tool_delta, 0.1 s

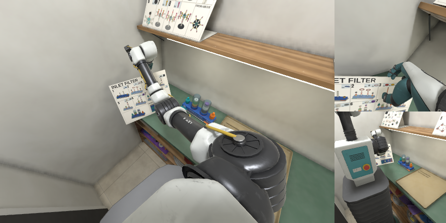R -164 410 671, -28 96 -2, -6 1 100, 46, tips 15 16 124, 24 77 125, 6 78 125, -10 40 66, -21 39 60. Base. Head -38 50. Camera 720, 0 77 64, 100 0 0

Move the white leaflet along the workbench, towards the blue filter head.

R518507504505506481500t500500500i500499500m500499500r500500500l500500500 B500500500
